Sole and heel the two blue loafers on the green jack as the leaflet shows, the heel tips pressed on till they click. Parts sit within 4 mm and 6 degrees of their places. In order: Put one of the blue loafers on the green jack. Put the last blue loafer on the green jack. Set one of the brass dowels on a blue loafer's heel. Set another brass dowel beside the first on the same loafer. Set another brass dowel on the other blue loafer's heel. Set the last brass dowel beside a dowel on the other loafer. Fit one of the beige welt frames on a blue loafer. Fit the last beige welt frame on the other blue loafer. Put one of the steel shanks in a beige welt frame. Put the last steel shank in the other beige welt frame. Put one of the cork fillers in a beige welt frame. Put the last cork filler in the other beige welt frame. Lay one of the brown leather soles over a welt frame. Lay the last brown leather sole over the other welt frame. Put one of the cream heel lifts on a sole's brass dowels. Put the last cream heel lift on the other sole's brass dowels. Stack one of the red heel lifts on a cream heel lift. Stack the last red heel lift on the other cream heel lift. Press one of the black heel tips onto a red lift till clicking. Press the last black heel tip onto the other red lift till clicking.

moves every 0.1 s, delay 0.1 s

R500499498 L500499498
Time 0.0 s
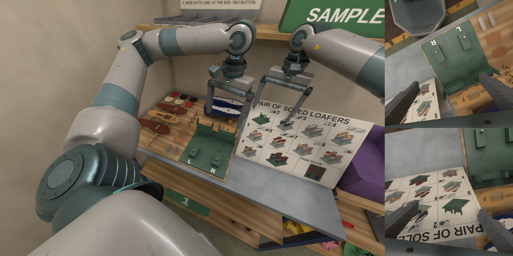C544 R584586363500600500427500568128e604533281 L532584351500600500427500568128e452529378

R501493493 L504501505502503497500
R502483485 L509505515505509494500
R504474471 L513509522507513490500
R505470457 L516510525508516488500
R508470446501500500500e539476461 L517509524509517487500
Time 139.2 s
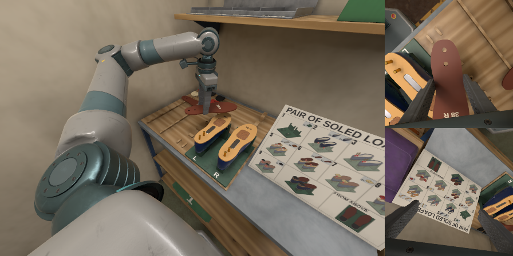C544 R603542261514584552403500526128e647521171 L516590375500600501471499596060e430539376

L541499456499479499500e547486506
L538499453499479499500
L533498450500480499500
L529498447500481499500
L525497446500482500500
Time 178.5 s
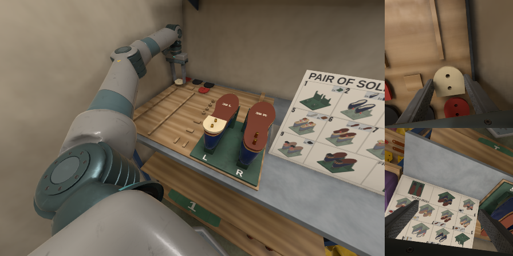C544 R603542261514584552403500526128e647521171 L481591459504600508413500548064e439538378

L535471448
L537477445
L538480443
L538482442
L537483441e499493498
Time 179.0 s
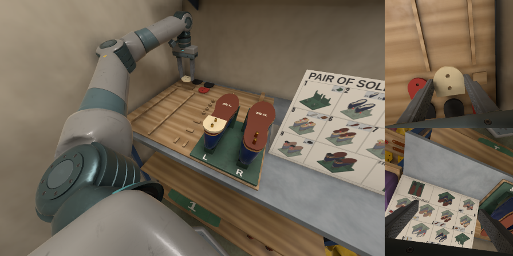C544 R603542261514584552403500526128e647521171 L496580438504600509413499548064e432535376

L535482440e501491498
L532481438e502489498
L528480436
L525481435
L522482434
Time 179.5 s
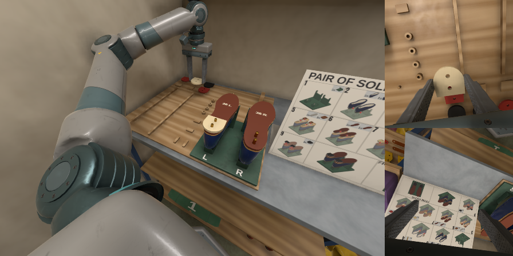C544 R603542261514584552403500526128e647521171 L509573413504600509413499548064e432531375

L521483434
L521484433e510486499
L521485433
L521486433
L521487433
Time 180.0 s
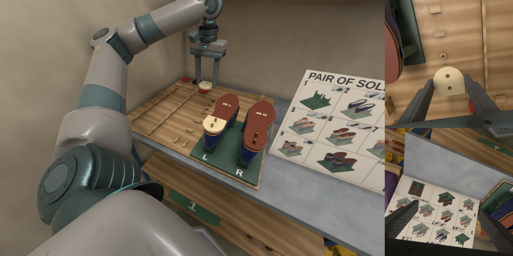C544 R603542261514584552403500526128e647521171 L518566385504600509413499548064e436525375

L522488433
L522488432e529478498
L522488432e532474496
L522489432
L522490432
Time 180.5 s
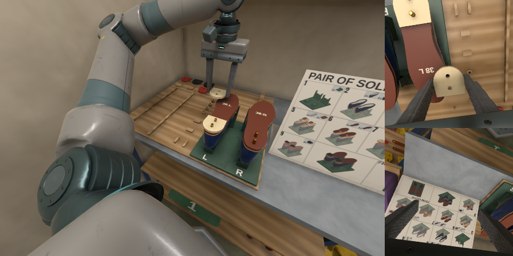C544 R603542261514584552403500526128e647521171 L527562358504600508413499548064e447516374

L522491432
L522491432
L522492433
L522494435
L520496439e545473481
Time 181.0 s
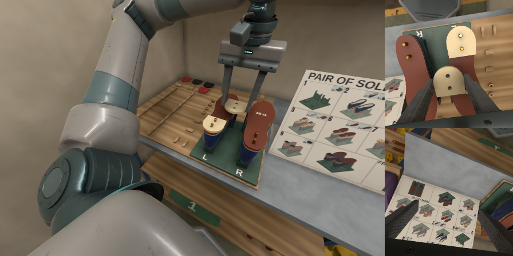C544 R603542261514584552403500526128e647521171 L537558330504600508413499548064e466504369

L518499446499499499500
L514503455
L509508468
L505512481
L502510492
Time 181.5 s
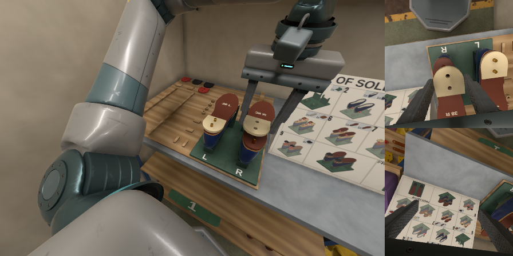C544 R603542261514584553403500526128e647521172 L543559311504600508412500548064e479497363

L500505497
hold
hold
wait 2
L498500501
hold
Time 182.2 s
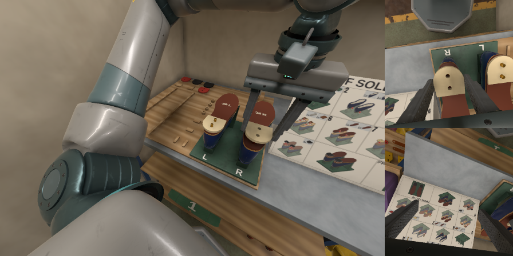C544 R603542261514584553403500526128e647521171 L544561310504600508412500548064e480498363

hold
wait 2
L498500500
L498501499500501500500
L498503499
L498504499
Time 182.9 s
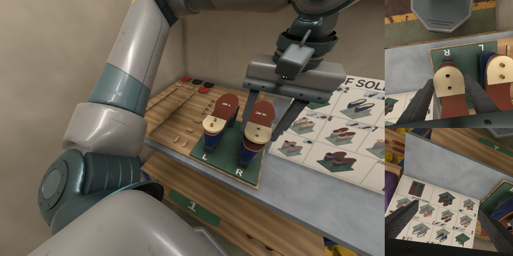C544 R603542261514584553403500526128e647521171 L543562310504600507412500548064e479498364

L499506500
L499506500
L499507500
L499507499
L498507499
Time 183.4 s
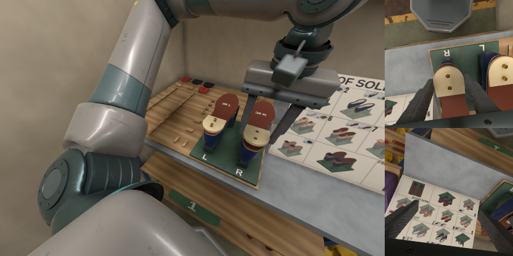C544 R603542261514584553403500526128e647521171 L543565310504600508413500548064e480499364

L498506499
L498505500
L499503500
hold
hold
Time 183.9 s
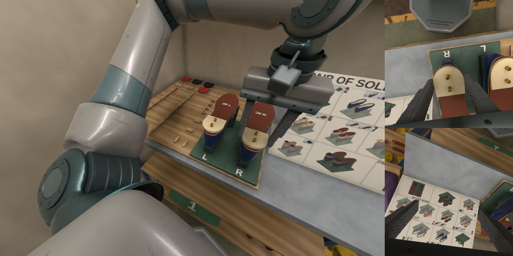C544 R603542261514584553403500526128e647521172 L543567310504600507413500548064e481500365

hold
L499500500500500500514
hold
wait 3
L498492503
L498484508500500500505
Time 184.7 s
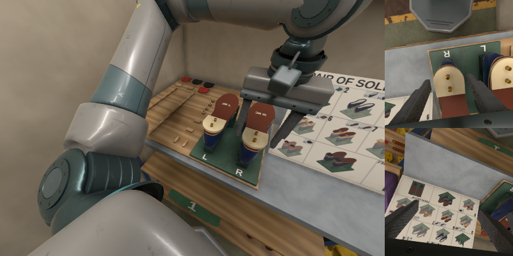C544 R603542261514584553403500526128e647521171 L543567310504600507413500549078e481500365

L497479523
L495481540
L494486556
L493490565
L492494569
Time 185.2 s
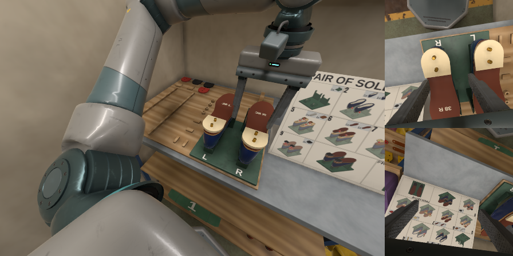C544 R603542261514584553403500526128e647521171 L542560326504600507413500549083e470505369

L493496570e468520512
L493498570
L493499570
L492504569
L491508569
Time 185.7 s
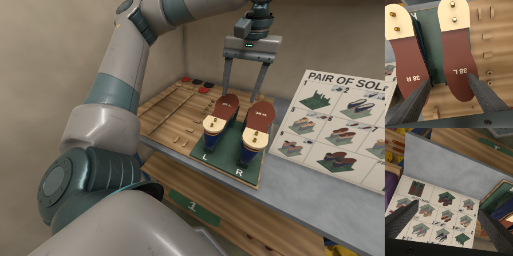C544 R603542261514584553403500526128e647521171 L540559356504600506413501549083e457514374

L489513568
L487516566
L485519565e483521506
L483521564e485519505
L483522564e486517504
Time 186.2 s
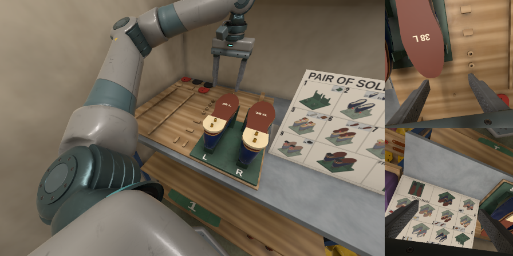C544 R603542261514584553403500526128e647521171 L535565381504600506413501549083e451521376

L482523564
L482523564
L482524563
L482524563
L482524563
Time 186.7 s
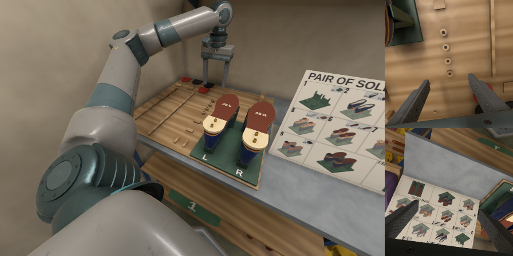C544 R603542261514584553403500526128e647521171 L527577411504600506413501549083e446530378

L483524561e507511503
L483524558
L485522551
L488521544
L492519533
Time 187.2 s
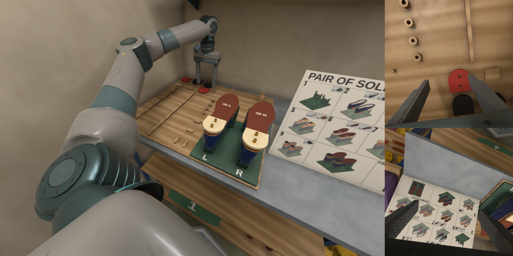C544 R603542261514584553403500526128e647521171 L520587434504600506413501548083e450535379

L494518523
L497512512
L499506505
hold
hold
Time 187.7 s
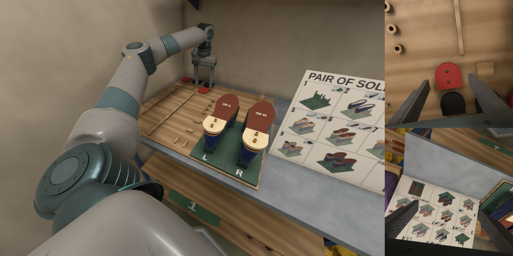C544 R603542261514584553403500526128e647521171 L518592441504600507413500548083e452538380

hold
hold
hold
L500498498
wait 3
L500504499
L500510499
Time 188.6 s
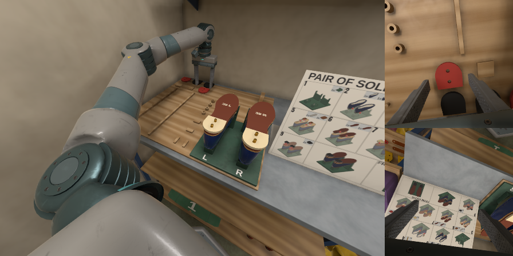C544 R603542261514584552403500526128e647521171 L518592440504600507413500548083e452538380

L499515498
L499516498
L499514499
L500510499
L500505499
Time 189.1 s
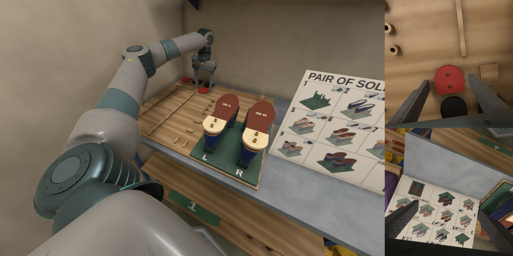C544 R603542261514584552403500526128e647521171 L518598440504600507413500548083e451541380

L500502499
hold
L499499499500500500476
hold
hold
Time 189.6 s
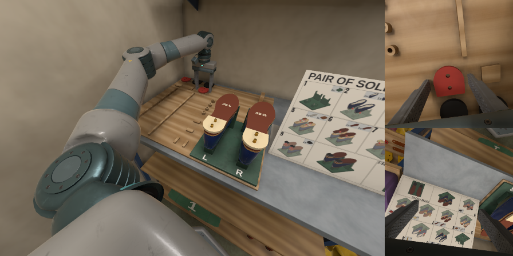C544 R603542261514584552403500526128e647521171 L518599440504600507413500548065e451541380

L500499499
L500497498
L500486495e502493499
L500473489e498486497
L499462475
L499459461
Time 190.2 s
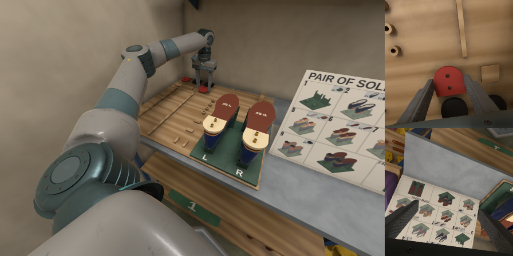C544 R603542261514584552403500526128e647521171 L518594438504600508412500548064e449537379

L499461448
L499466441
L499471437
L499474435e481489494
L499474434e484488494
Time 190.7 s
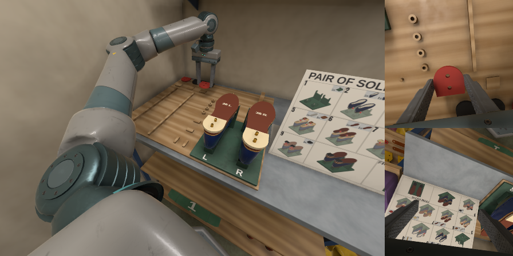C544 R603542261514584552403500526128e647521171 L518579417504600509412500548064e439532377

L498475434e487487494
L498474435
L497474436
L497476436
L498480434
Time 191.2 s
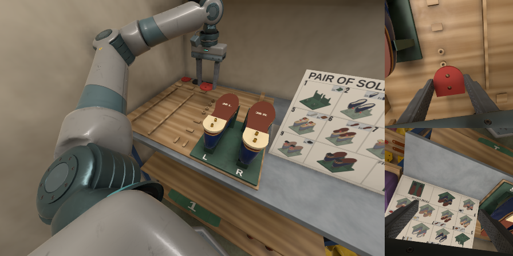C544 R603542261514584552403500526128e647521171 L518569390504600508412500548064e434527375

L499483432
L499485431e505483496
L499486431e508480496
L499487431e511478495
L499488430
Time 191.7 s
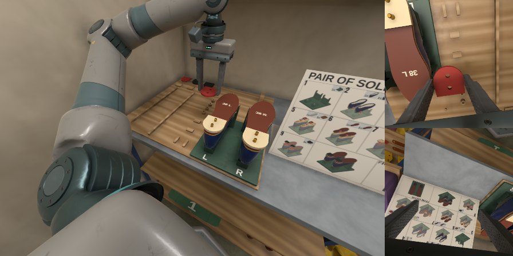C544 R603542261514584552403500526128e647521171 L517562362504600509412500548064e436520373

L499489431499500500500
L499491433
L499493437
L499496444
L500500453
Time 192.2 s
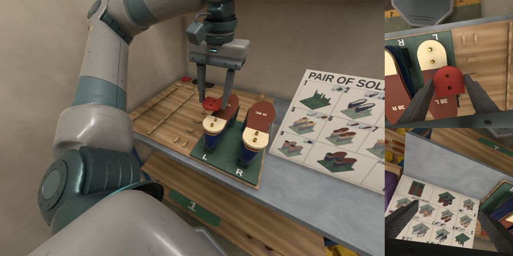C544 R603542261514584552403500526128e647521172 L517558335504600509412500548064e444509370

L500505467
L500509479
L499509489
hold
hold
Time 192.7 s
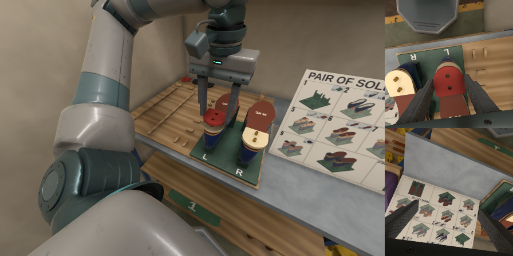C544 R603542261514584553403500526128e647521172 L517561324504600508412500548064e448506370

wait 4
L499500500
hold
hold
L499500500
L498500501500501500500
L498502501
L499504501
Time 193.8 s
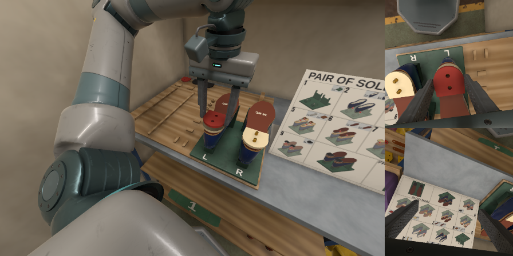C544 R603542261514584553403500526128e647521171 L517562324504600507413500549064e448507370

L499506500
L499506500
L499507499
L499506499
hold
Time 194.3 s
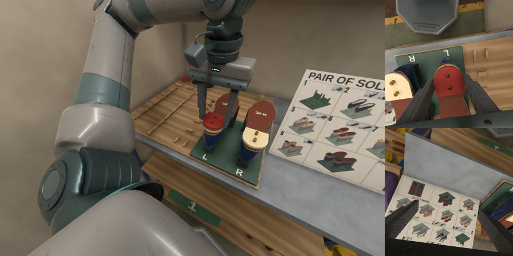C544 R603542261514584553403500526128e647521171 L517564324504600507413500549064e448508371

hold
hold
hold
L499500500500501500514
hold
hold
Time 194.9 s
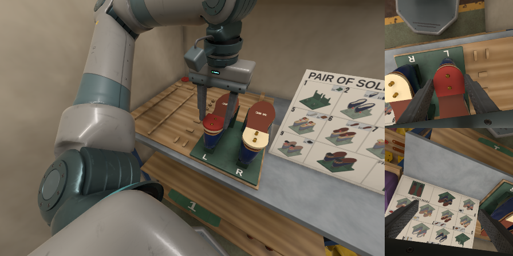C544 R603542261514584553403500526128e647521171 L517565324504600507413500549065e448508371

hold
hold
L499493502
L499485506500500500505e495494497
L499480521
L498482539
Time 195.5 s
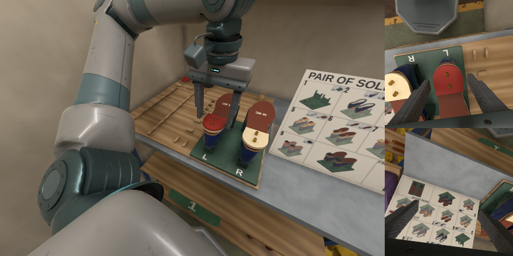C544 R603542261514584553403500526128e647521171 L517563325504600507413500550083e447508370

L497488556
L497494566
L498499570501499500500
L498502571
L499504571503500499500
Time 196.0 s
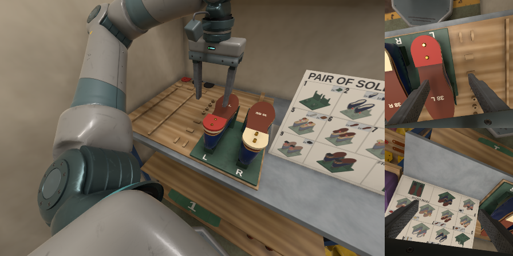C544 R603542261514584553403500526128e647522171 L517559350504600506413501550083e437518373

L501505572504500498500
L502507572505500498500e492515503
L503509572505499498500e496513503
L504510572506500498500e499512503
L503512572506500498500e501513504
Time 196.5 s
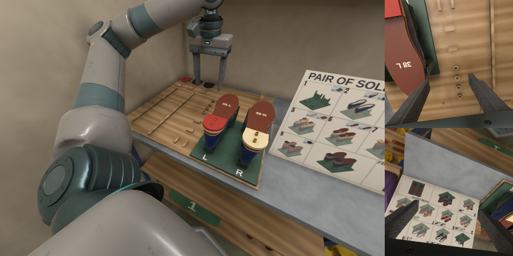C544 R603542261514584553403500526128e647522171 L518562380506599510413501549083e433525374

L502513572506500497500e502512504
L499514571506499497500
L496515571506499497500
L492516570507500497500
L488517570507500497500
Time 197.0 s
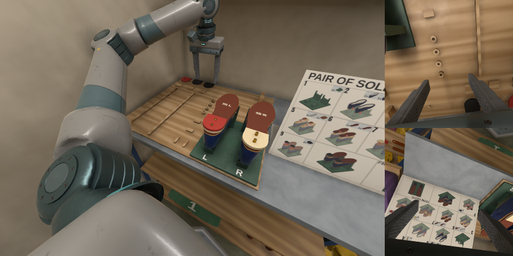C544 R603542261514584553403500526128e647521171 L517568410510598516413500549083e434530376

L484516569507500497500
L481516568507500497500e499511502
L478515566506500497500e501508502
L475515566506500497500e502508502
L473515565506499497500e505509503
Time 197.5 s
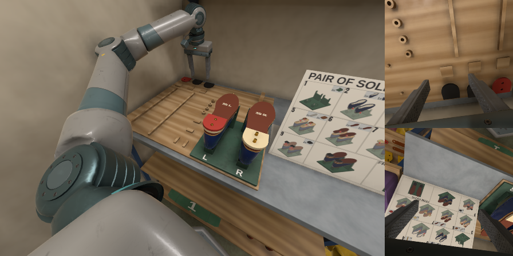C544 R603542261514584553403500526128e647521171 L510575439514596523413500549083e433534376

L472516565506499497500e509508504
L471516564506500497500
L471516562506500498500
L472516558506500498500
L475516552
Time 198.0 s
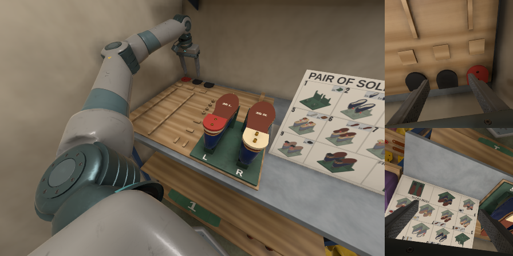C544 R603542261514584553403500526128e647521171 L499582463517594529413501549083e437537378

L477515545505499499500
L483515534504499499500
L488515524
L493511514
hold
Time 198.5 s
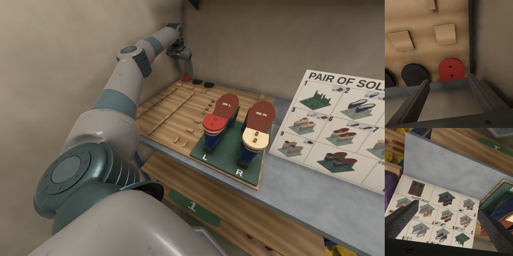C544 R603542261514584552403500526128e647521171 L490590482519592533413501548083e449541380

hold
hold
hold
hold
L500505498
L500511498
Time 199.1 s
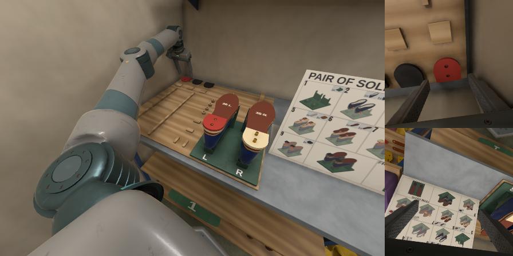C544 R603542261514584553403500526128e647521171 L489591483518592534412499548083e449542380

L500515498
L500515498
L500513498
L500510499
L500506499
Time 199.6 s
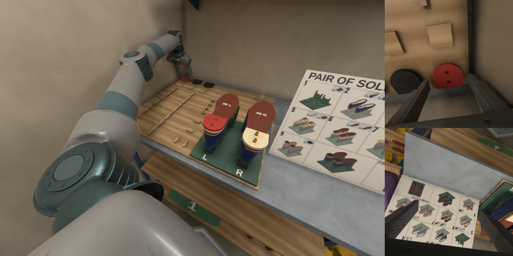C544 R603542261514584552403500526128e647521171 L489597483518592534412500548083e447545380

hold
hold
L499498498500501499476
hold
L499498498
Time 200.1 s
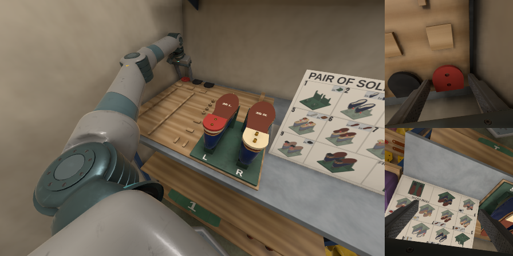C544 R603542261514584552403500526128e647521171 L489598483519592534413500548064e447546380

hold
L500496498
L502486495
L505473489e495486498
L513463476500500500500
L521460463
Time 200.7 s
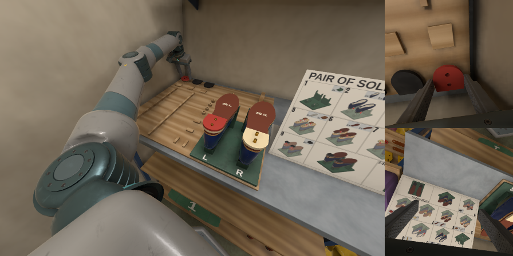C544 R603542261514584552403500526128e647521171 L490594481519592534413500549064e444542379

L528463452
L531467446
L534472442e482488494
L534474441
L535477440
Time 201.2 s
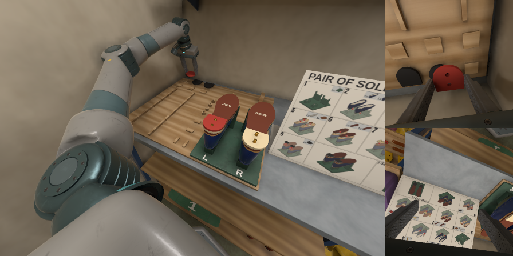C544 R603542261514584552403500526128e648521171 L503580461519592535413499548064e433537377

L535478440
L535480439
L535481439e505488499
L532483437
L528485435
